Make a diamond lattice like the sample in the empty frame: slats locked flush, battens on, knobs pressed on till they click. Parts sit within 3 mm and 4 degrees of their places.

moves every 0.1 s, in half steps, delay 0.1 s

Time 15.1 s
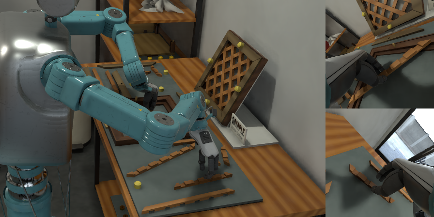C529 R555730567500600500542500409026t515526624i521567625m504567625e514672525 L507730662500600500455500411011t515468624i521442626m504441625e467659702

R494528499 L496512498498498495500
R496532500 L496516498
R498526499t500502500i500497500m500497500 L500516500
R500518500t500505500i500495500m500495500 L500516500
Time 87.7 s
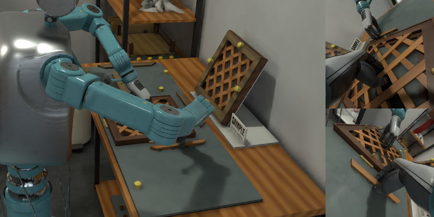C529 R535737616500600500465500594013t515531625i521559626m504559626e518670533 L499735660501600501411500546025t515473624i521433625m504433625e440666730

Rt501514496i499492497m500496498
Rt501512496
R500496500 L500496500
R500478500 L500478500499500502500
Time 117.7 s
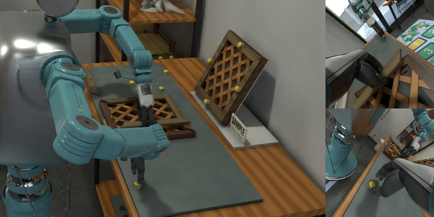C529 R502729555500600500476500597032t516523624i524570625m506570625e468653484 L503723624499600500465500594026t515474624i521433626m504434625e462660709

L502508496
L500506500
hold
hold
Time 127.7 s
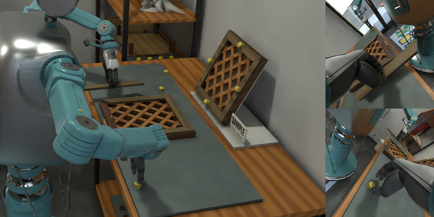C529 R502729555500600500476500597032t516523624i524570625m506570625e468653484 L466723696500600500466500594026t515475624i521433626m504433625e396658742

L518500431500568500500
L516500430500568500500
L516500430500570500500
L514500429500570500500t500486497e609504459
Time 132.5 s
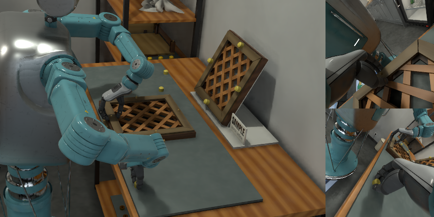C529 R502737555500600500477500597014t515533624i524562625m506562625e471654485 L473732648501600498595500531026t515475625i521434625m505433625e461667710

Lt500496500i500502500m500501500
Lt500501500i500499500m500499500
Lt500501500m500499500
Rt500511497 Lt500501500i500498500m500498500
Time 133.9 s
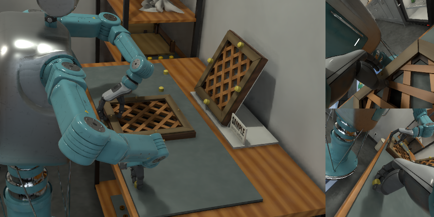C529 R502737555500600500477500597014t515532624i523562625m506562625e471654485 L473730648501600498595500532041t515481625i521425626m504425625e460666711

L499460502
L500486500
hold
hold
hold
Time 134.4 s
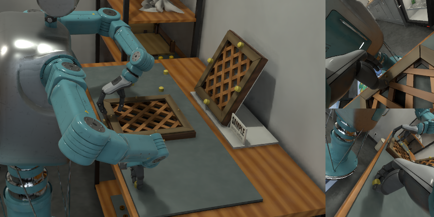C529 R502736555500600500477500597014t515532624i523562625m506562625e471654485 L473725648501600498595500532041t515481625i521425626m504425625e460663711

Lt500503500i501496501m500498501
Lt500512501i501487502m500490502
Lt500523500i502476500m501479501
Lt501526498i502476498m502474500
Lt501519497m502479498
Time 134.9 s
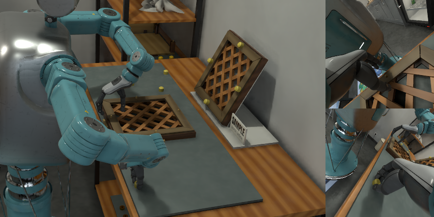C529 R502736555500600500477500597014t515532624i523562625m506562625e471654485 L473725648501600498595500532075t514498626i522406627m505410627e460663711

Li501492498
Lt500504499
hold
hold
R500478500 L509484513502490501500t500492501i500503501m500504500
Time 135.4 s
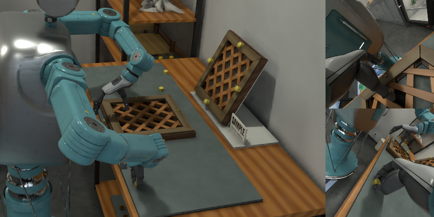C529 R502736555500600500477500597014t515532624i523562625m506562625e471654485 L473725648501600498595500532096t515512623i524394624m507394625e460663711

R500454500 L522472533505478503500t500486501i500509501m500509500
R499442502 L542478565504458502500t500484501i500512501m500513500
R501444507 L557492590502440501500t500487500i500511499m500513500e451490556
R508452539 L563500604500430500500t500487500i500510499m500513500e444492557
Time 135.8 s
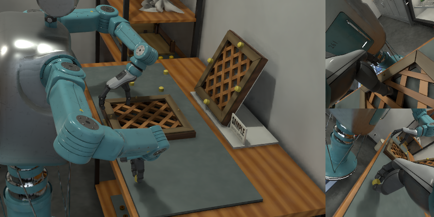C529 R502727555500600500477500597014t515532624i523562625m506562625e467652483 L479721658500600500585500553077t515497624i524405626m506405625e454660720

R515464574 L563500604500430500500t500486500i500512500m500512500e445496549
R521480603 L560500602500430500500t500486500i500514500m500512500e451500541
R524494620 L558500601500430500500t500490500i500513500m500512500e457500535
R522498629 L556500600501430498500t500498500i500511500m500511500e462500528
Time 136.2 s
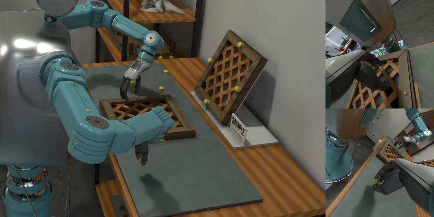C529 R505721568500600500476500597014t515532624i523562625m506562625e478655487 L490721677499600500553501585049t515483624i524419625m506419625e445660727

R522498629 L552500599501430498500t500499500i500504500m500505500e465500523
R522500629 L547500596501430498500t500498500i500503500m500504500e468500520
R524502629 L545502595502430501500i500501500m500501500e472500516
R524500629 L545502595502430501500t500499500m500501500e476500513
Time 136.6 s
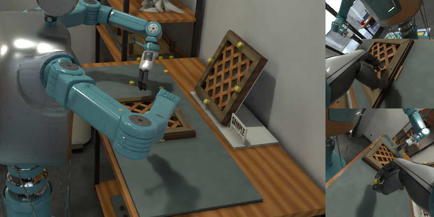C529 R510721599499600499476501597014t515532624i523562625m506562625e507663511 L503721701500600500497500600034t515478624i523428625m506429625e437660733

R523502622 L543500594501430498500t500498500m500501500e479498512
R519512598 L538500592501430498500t500493499i500503500m500504500e479496512
R513522569 L536500591501430498500t500498500i500501500m500501500
R508524535 L535500588501430498500t500501500m500499500
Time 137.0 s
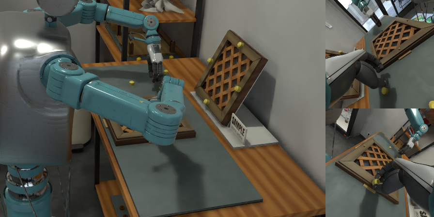C529 R514722621499600499476501597014t515532624i523562625m506562625e516665528 L510721718499600499453500588030t515475624i523430625m506430625e433660734

R504518511 L531498588503430499500
R500512500 L529500587503430499500
R501508498 L527500586501430498500t500501500e495488502
R501504498501502498500 L525500586500430500500
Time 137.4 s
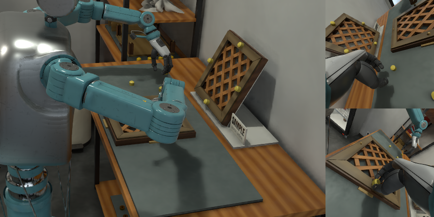C529 R515725625500600500476500597014t515532624i523562625m506562625e518667532 L517721737500600500415500553031t515476624i523430625m506430625e431659736

L523498582502430501500
R500500500 L521500581503430499500
L519502580503430499500
L515512579501432498500
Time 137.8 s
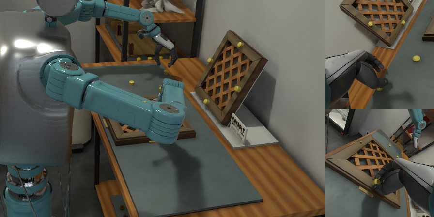C529 R515726625500600500477500597014t515532624i523562625m506562625e518667532 L522721756500600499400500503032t515476624i523430625m506430625e433657735

L513522570503438499500e538502481
L508534544502460501500e535510479
L506536516502484501500e523518484
L504530502502496501500e511516492
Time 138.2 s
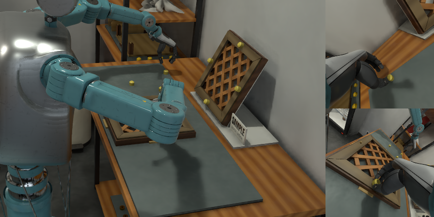C529 R515726625500600500477500597014t515532624i523562625m506562625e518667532 L524725770500600499408500462032t515476624i523430625m506430625e439658731

L503518499e506510496
hold
hold
hold
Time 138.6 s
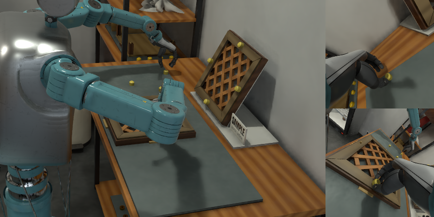C529 R515726625500600500477500597014t515532624i523562625m506562625e518668532 L524729770500600500408500460032t515476624i523430625m506430625e441660730

L500502500
L500504500
R498504499 L500516500
R496506498 L500528500
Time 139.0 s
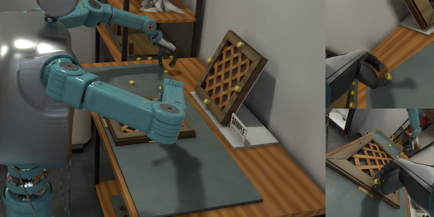C529 R515726625500600500477500597014t515532624i523562625m506562625e518668532 L524730771500600500408500460032t515476624i523430625m506430625e441660730

R498508499e500496500 L500532500
R500510500 L500526500t500498500i500502500m500502500
R500510500 L500518500t500496500i500504500m500505500
R500508500 L500512500t500496500i500504500
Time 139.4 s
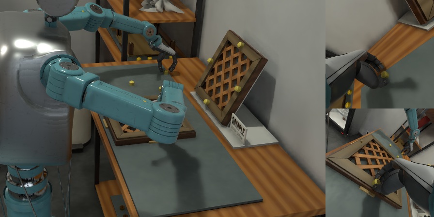C529 R514728625500600500477500597014t515532624i523562625m506562625e518667532 L524736770500600500408500460030t515476624i523431625m506431625e442665728

R500504500 Lt500496500i500504500m500505500
Lt500496500i500504500m500505500
Li500504500m500505500
Lt500496500i500504500m500505500
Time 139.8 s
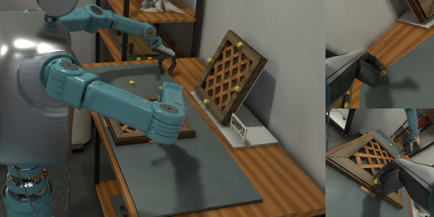C529 R514729625500600500477500597014t515532624i523562625m506562625e518668532 L524736771500600500408500460019t515471624i524436625m506437625e443666728

Lt500501500i501500500m500505500
Lt500498500i500501500m500501500
Lt501493498i499503499m500502498
Lt501489497i499504499m500502498
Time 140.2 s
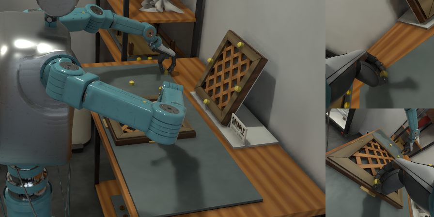C529 R514729625500600500477500597014t515532624i523562625m506562625e518668532 L524736771500600500408500460017t515471625i524438625m506440626e443666728

Rt500515495i499493498m500492496 Lt500492498
R500504500t502523491i498489497m500488495 Lt500492498m500503499
R500510500t502526489i498487496m500487494
R500514500t503526489
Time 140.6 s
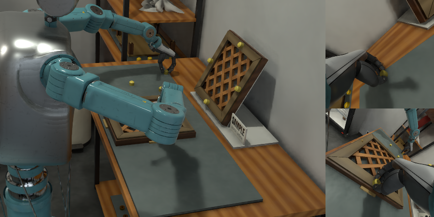C529 R514729625500600500477500597013t514533624i523561625m506561624e518668532 L524736770500600500408500460015t515469624i524438625m507439625e443666728

R500516500 Li499504499
R500516500 Lt501491497i499505498m499505498
hold
R500510500
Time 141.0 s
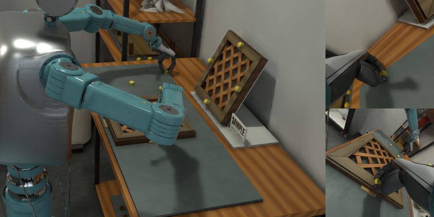C529 R514730625501600501478499597013t514533624i523561625m506560624e517669532 L524736770500600500408500460015t515469624i523438625m506440625e443666728

R499504497 Lt501490498i500506499
R500498500
R500496500 L500500500
R500496500 Lt501490497
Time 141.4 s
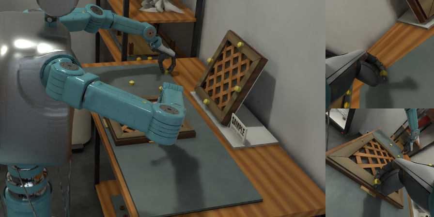C529 R514729625500600500477500597013t514533624i524561625m506561624e517668532 L524736771500600500408500460014t515468624i525438625m506441625e443666728

R500496500 Li498506498
hold
hold
Rt501514496i499494498m500493498 L500478500
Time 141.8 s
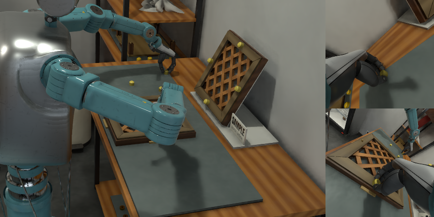C529 R514729625500600500477500597013t514533624i524561625m506561624e518668532 L524736770500600500408500460014t515468624i524438625m506440625e443666728

Rt500499500i500499500m500499500 L500456500
Ri500501500m500501500 L500444500
R500496500t500499500i500502500m500501500 L496446494500502500500
R500484500t500499499m500502499 L488450470500512500500
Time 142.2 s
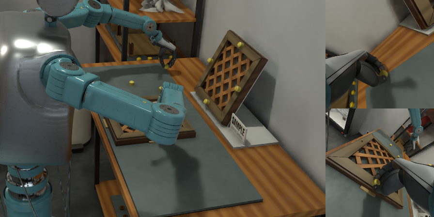C529 R515729625500600500477500597017t514530624i524563625m506563625e518668532 L524726770500600500408500461014t515468624i524438625m506440625e440659731

R498472499t500501499i500500499m500500499 L473460440500524500500e444446533
R500466496t500495500i500505500m500505500 L461478410498536499500e431454533
R503466490t501489501i500511501m500511501 L453492391497544501500t501489497i499507498m500505499e431472529
R511470468499504502500t501484501i500516501m500516501 L449500384499548502500e436484522
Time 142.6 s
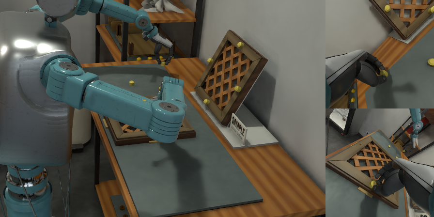C529 R515723625500600500477500597023t514528624i524566625m506566625e518666531 L518721756500600501402500479014t515468624i524438625m506441625e430650736

R518474444500506500500t501483500i500516500m500516500 L450500383498548499500e447490517
R523480429500508500500 L451500381497548501500
R524482427500508500500t500494500 L450500383499548502500
R524482427499508502500 L450500383499548502500
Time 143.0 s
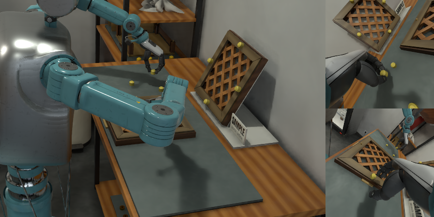C529 R519717611500600500483500598059t515510624i524584626m506584625e512662518 L507721728500600501402500518014t515468624i524438625m506441625e416648740

R524482427499510502500 L450502383497548501500
R524484427500510500500 L452500383497548501500e493498501
R523484429498508499500 L452500383497548501500e500496500
R521484434498508499500 L450500383499548502500e510496498
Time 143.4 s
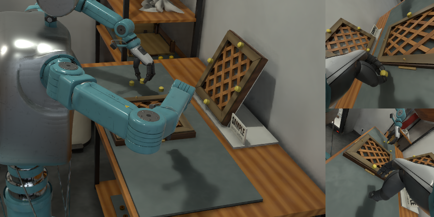C529 R524714597500600501489499599060t515509624i524584625m506584625e505660508 L497720707500600501412500547014t515468624i524438625m506441625e413648741

R519484442500508500500 L450502383499548502500e520498496
R515488456 L450502383498548499500e528496493
R511494472499502502500 L450502383497548501500
R506496483497502501500 L452502383499548502500
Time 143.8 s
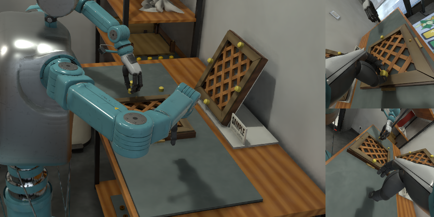C529 R527711586500600501493499600060t515509624i524584625m506584625e498658500 L487721682501600500433500574014t515468624i524438625m506441625e417647740

R503498488 L452500383499548502500
R503498493500502500500 L452500383500548500500e571496472
L451502390498546499500e575494465
R501500498 L463512416497534501500
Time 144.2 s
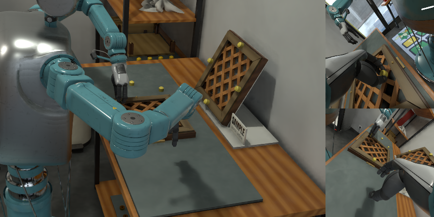C529 R528710584500600500494500600060t515509624i524584625m506584625e496658499 L477721657500600501463499593014t515468624i524438625m506441625e430646736

L475524446499522502500
L490524475
L497518492
L500510500498500499500
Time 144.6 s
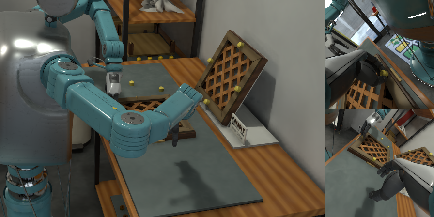C529 R528710584500600500494500600060t515509624i524584625m506584625e496658499 L472725647500600501477499597014t515468624i524438625m506441625e441647730

L500504500
L500502500
hold
hold
hold
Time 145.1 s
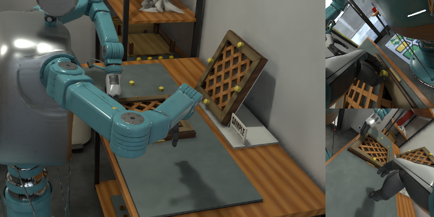C529 R528710584500600500494500600060t515509624i524584625m506584625e496658499 L472726647500600500477500597014t515468624i524438625m506441625e441649730

L502502501
L504506502
L504508502
L502508501
L500508500
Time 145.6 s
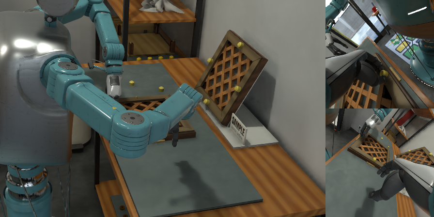C529 R528710584500600500494500600060t515509624i524584625m506584625e496658499 L473727647500600500477500597014t515468624i524438625m506441625e441649730

L500508500
L500506500
hold
hold
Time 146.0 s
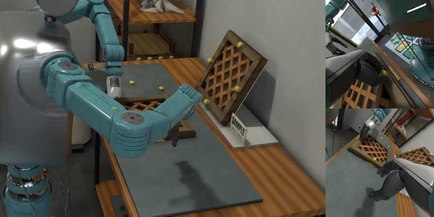C529 R528710584500600500494500600060t515509624i524584625m506584625e496658499 L473729647500600500477500597014t515468624i524438625m506441625e441650730

L500504500t500486496i498509497m500506497
L500510500t501477492i497514495m500510495
L500514500t502474490i497515494m500511494
L500516500t503473490m500511495
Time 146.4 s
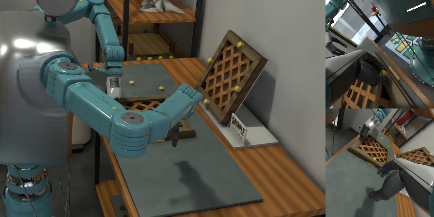C529 R528710584500600500494500600060t515509624i524584625m506584625e496658499 L473729647500600500477500597012t514468624i523439625m506442624e441651730

L500516500t503473489
Li498514495
L499508502
L499502502
L499498502
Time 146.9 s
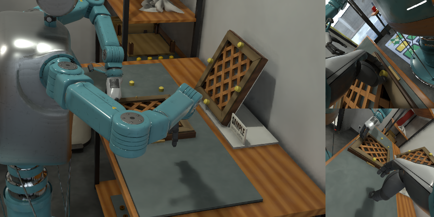C529 R528710584500600500494500600060t515509624i524584625m506584625e496658499 L473729647501600500477501597012t514469624i524440625m506442624e441651730

L500494500
hold
hold
L500496500
hold
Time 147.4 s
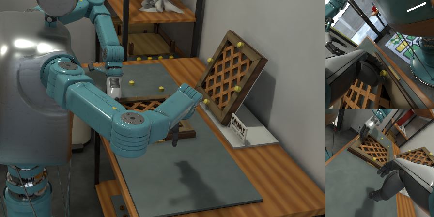C529 R528710584500600500494500600060t515509624i524584625m506584625e496658499 L473729647500600500477500597013t514468624i524439625m507442625e441651730

hold
Lt502486496i499507498m500506498
Lt500499500i500501500m500501500
Lt500501500i500499500m500499500
Lt500501500i500498500m500498500
Lt500501499m500498499
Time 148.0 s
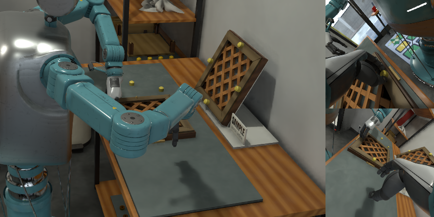C529 R528710584500600500494500600060t515509624i524584625m506584625e496658499 L473729647500600500477500597016t514470624i525438625m507441625e441651730

Lt500502500i500498500m500497500
Lt500507500i499493500m500490500
Lt501506500
Lt501504500
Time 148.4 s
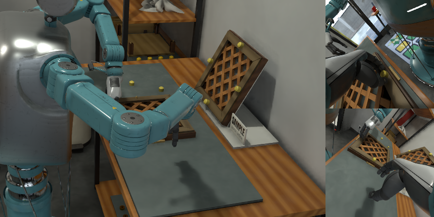C529 R528710584500600500494500600060t515509624i524584625m506584625e496658499 L473728647500600500477500597027t514475624i524433625m507433625e441651730

hold
hold
hold
L500488500
L500466500e496474500
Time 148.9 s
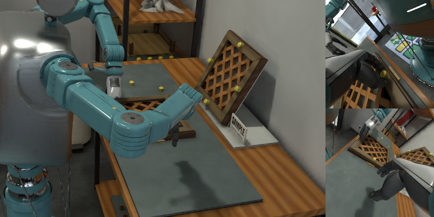C529 R528710584500600500494500600060t515509624i524584625m506584625e496658499 L473728647500600500477500597032t515477624i524430625m507429625e441651730

L503458521500490500500e473468514
L510468562500472500500e438476532
L516482596500456500500e407492546
L518492615499448502500e391504545
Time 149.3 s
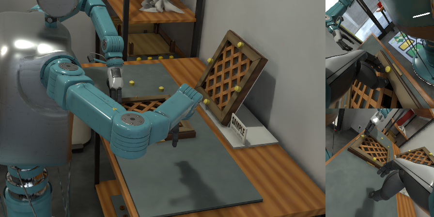C529 R528710584500600500494500600060t515509624i524584625m506584625e496658499 L475721659500600500459500591032t515477624i524430625m507429625e429645736

L519498622499444502500e392512535
L520502623502442501500e398520526
L520502623502442501500e410526516
L520500623502444501500
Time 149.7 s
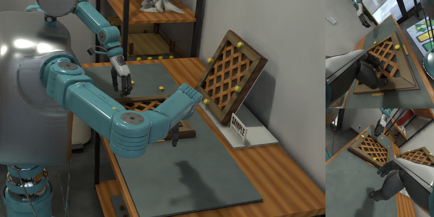C529 R528710584500600500494500600060t515509624i524584625m506584625e496658499 L478721681500600499429500571032t515477624i524430625m507429625e412648741

L520500625501444498500
L520500623501444498500
L520500623502442501500
L520500623502442501500
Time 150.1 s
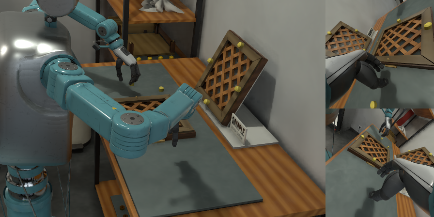C529 R528710584500600500494500600060t515509624i524584625m506584625e496658499 L482721708500600499407500536032t515477624i524430625m507429625e397652743

L519508618502446501500
L518520606502452501500e502498501
L514530578503464499500
L509536537
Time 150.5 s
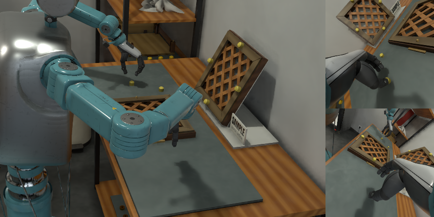C529 R528710584500600500494500600060t515509624i524584625m506584625e496658499 L486724732499600499400499498032t515477624i524430625m507429625e394653742

L503532508
L500520500500500500500
L500510500
hold
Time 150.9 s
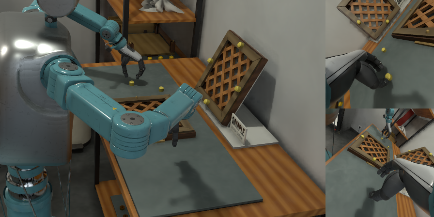C529 R528710584500600500494500600060t515509624i524584625m506584625e496658499 L486729735500600500400500494032t515477624i524430625m507429625e396654743

L501500498
hold
hold
hold
L500514500
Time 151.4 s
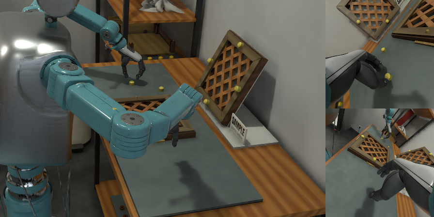C529 R528710584500600500494500600060t515509624i524584625m506584625e496658499 L487729734500600500400500494032t515477624i524430625m507429625e396654743

L500528500
L500532500
L500528500t500497500i500503500m500502500
L500518500t500495500i500505500m500505500
